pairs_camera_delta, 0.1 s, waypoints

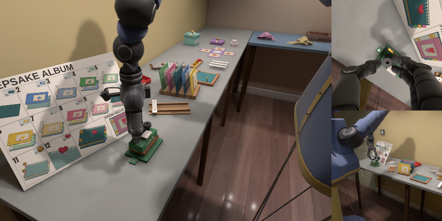R -94 68 659, -1 84 54, -20 -53 83, 26, tips 0 -25 176, 15 23 178, -15 24 178. Base. Camera 509, 1 -84 -54

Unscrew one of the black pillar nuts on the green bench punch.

position x=-1 y=+0 z=+0 rotation rx=-0.1 ry=+21.7 rz=+14.3 grip=+1 thumb thumb_x=+0 thumb_y=+0 thumb_z=+0 index index_x=+0 index_y=+0 index_z=+0 middle middle_x=+0 middle_y=+0 middle_z=+0 | base forward=+1 left=+0 turn_left=+0.0
